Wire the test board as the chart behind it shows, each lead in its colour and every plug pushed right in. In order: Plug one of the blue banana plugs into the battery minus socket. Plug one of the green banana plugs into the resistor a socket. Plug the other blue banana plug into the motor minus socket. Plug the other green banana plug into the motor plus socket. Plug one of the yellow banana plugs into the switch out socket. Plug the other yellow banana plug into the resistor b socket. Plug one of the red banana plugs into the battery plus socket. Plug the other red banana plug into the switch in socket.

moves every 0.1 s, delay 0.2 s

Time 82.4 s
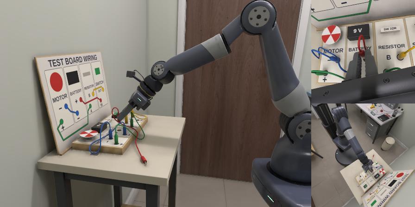C515 R466569457431572501502500600010e577482437

R501507500
R501508500
R501509500
R501510500
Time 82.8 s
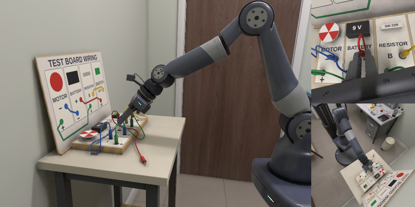C515 R467573456431572501502500600010e576483437

R501511500
R501514500500500499500
R501514500
R501517500
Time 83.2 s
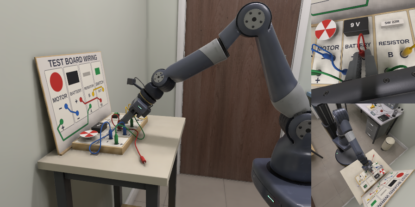C515 R467576456430571501502500600010e574484437

R501517500
hold
R501509500
R501505500
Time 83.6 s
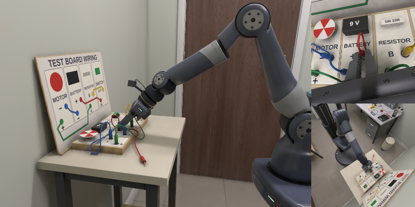C515 R467577456429570502502500600010e573485437

R501502500
R501499500
R501498500
hold
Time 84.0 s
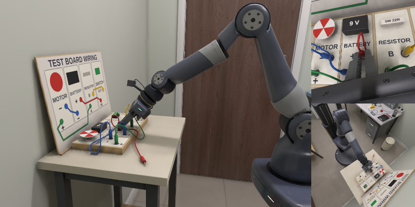C515 R466577456430572502503500600010e573485437

hold
R501498500500500500515
hold
R501499500
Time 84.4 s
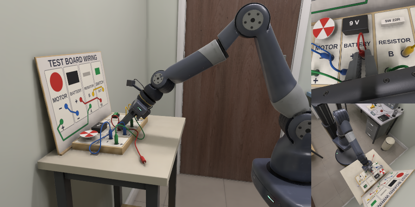C515 R466577456431572502502500600010e573485437

hold
hold
hold
R503497500
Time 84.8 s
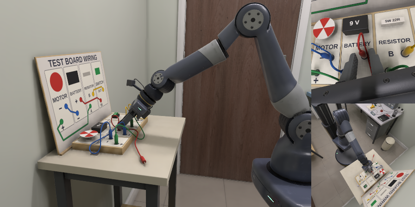C515 R467577456431572502502500600025e573485437

R508491500
R515485498497501499500
R522479495493502498500
R523478491487505496500
R521481487479507493500
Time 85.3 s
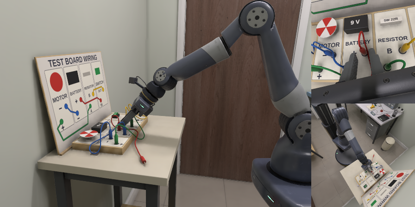C515 R470574456431573501503502600025e577482437

R516485483475508490500
R513488481474508489500
R511490480474507487500
R509493480475506485500
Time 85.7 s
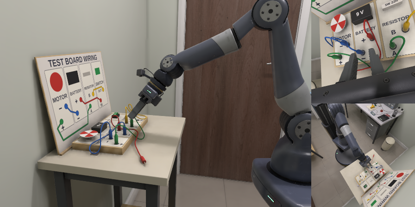C515 R478566450438577486514528595025e585479436

R507494480477505482500
R506495481479505480500
R506496482481504479500
R506497482483504477500
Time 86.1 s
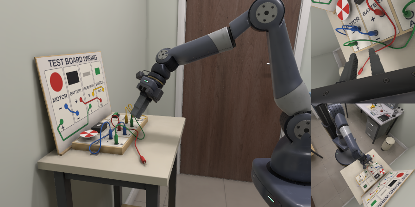C515 R482562441453580462532556577025e582480438

R505499482485504475500
R505500481488505474500
R505502481490505473500
R505505481492505472500
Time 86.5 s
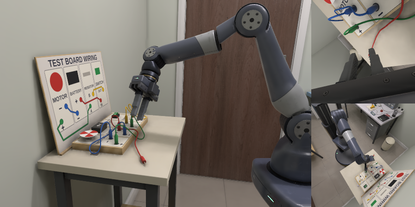C515 R484561433477579443557558558025e573485441

R504509483494506472500
R504512484497507473500
R504515486498508474500
R503517488499507476500
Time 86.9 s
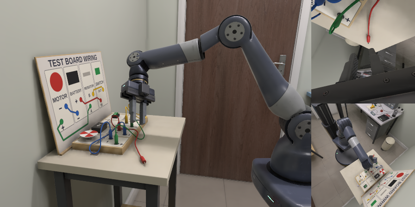C515 R486564425504575434582536546025e561494441

R502517492500506482500
R502517494500504488500
R503513496500502494500
R502506498
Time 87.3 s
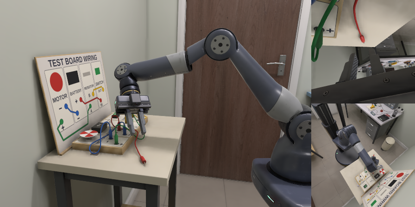C515 R487571420522569431593505536025e552503441

hold
R500499500500500500500
hold
R501500500
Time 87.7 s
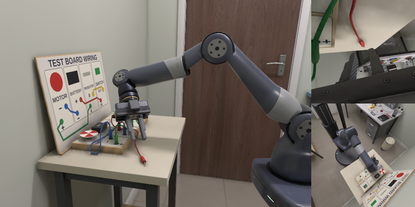C515 R487575419525568431594500534025e550505441

hold
hold
R502499500
hold
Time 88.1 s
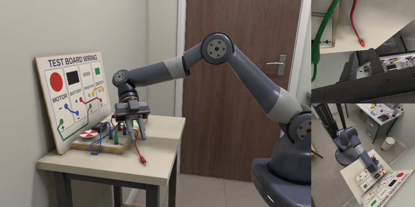C515 R487575419525568431594500534025e550505441

hold
hold
R503505493
R505510486
R506513483500501500500
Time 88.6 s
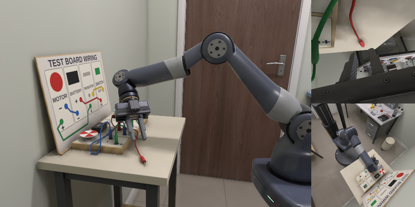C515 R487575419525568431594500534025e550505441

R506513484
R506514485
R505514487
R504511492
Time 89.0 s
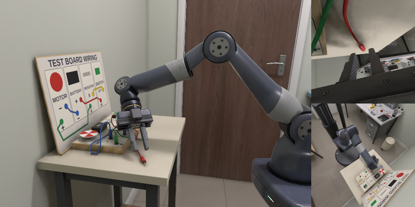C515 R490581412524568431594500533025e550504438

R502507495
R502503498500500500500
hold
R501500500
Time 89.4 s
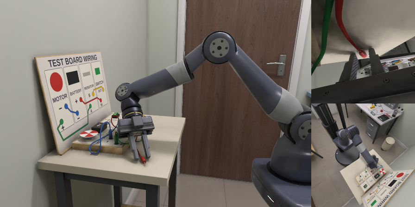C515 R490586408524568431594500533025e549504437

hold
R501500500500500500475
hold
hold
hold
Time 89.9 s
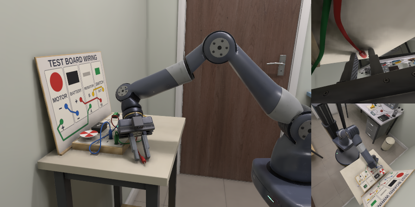C515 R491586408524568430595501533019e550504437

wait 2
R501498500
R501491502
R500481505501499501500
R500469510501498506500
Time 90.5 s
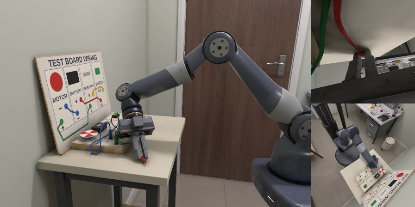C515 R491586408524568431595500533010e550504437

R500461513501496512500
R500457518501495520500
R499458524502494526500
R499465530504494528500
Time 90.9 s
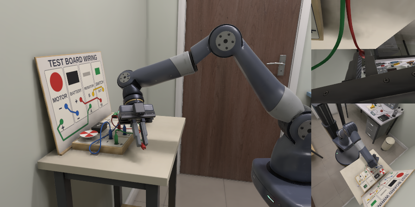C515 R490573412520571432593508536010e555498437

R499475534507494528500
R500485536509495527500
R500491536510496527500
R499498534513497526500
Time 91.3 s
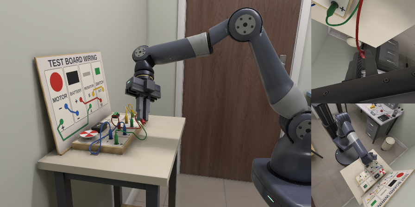C515 R490559424495578438579541546010e570487439

R499500534516498525500
R499501533518499523500
R499501532521498520500
R499501534524498518500
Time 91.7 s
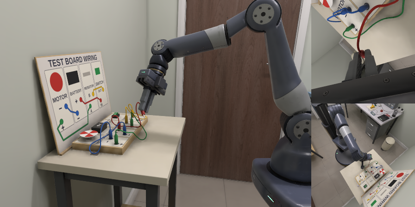C515 R489557440466582453557557559010e584480438

R499500536525497515500
R499500540526496513500
R499501542527496510500
R497504545528495508500
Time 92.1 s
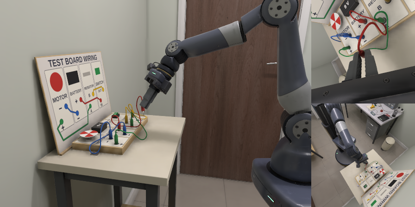C515 R489557455445581480539546579010e593476436

R494509547527493506500
R490517544522494504500
R487522537517495503500
R487521523509497501500
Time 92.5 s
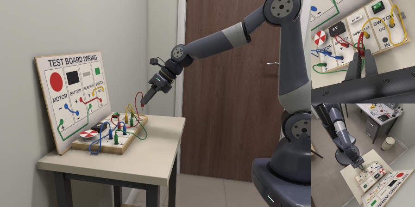C515 R488559474436577507528515595010e594476437

R490516512
R496508505
hold
hold
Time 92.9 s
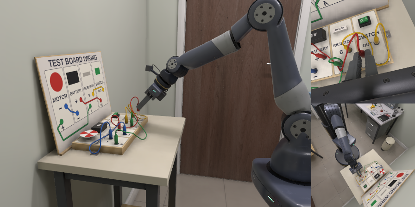C515 R483567485434574515523500597010e585480442

R500500499
R500500499501500501500
R500503500
R499506500500500500500
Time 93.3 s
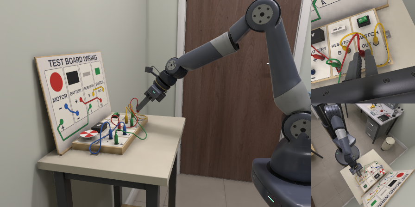C515 R482568486434574516523500597010e585480443

R499508500
R500508500
R501509500
R501508500
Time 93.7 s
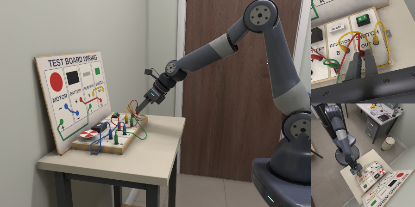C515 R482571486434573516523500597010e583481443

R500509500
R500510500
R500511500
R500511500
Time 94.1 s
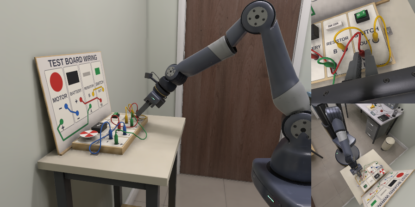C515 R482575486434573516523500597010e582482444

R500514500
R500516500
hold
hold
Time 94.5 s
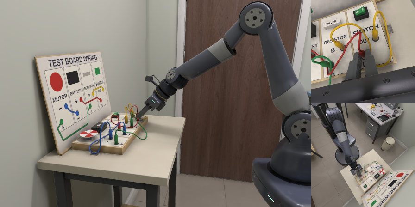C515 R482577486432572516523499597010e580482445

R500509500
R500505500
R500502500
R500500500
